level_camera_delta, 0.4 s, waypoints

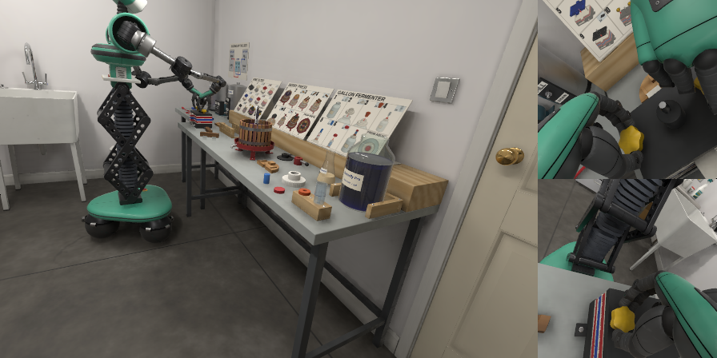R -422 277 1977, 0 100 0, -100 0 -10, 30, tips 15 24 124, 24 69 125, 6 69 126, -10 40 63, -21 40 57. L -489 280 2096, 0 100 0, -90 0 -44, 31, tips 15 -23 124, 23 -69 125, 6 -69 125, -10 -41 65, -21 -40 58. Base. Camera 1184, 4 35 94, 99 -10 0

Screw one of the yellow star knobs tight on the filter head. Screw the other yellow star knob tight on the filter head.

R499501499501596500485t502520494i499492498m500488496r500500495l501500497 L499499499500599500484t500482496i499510498m500509497r500500496l501499497 B500500500
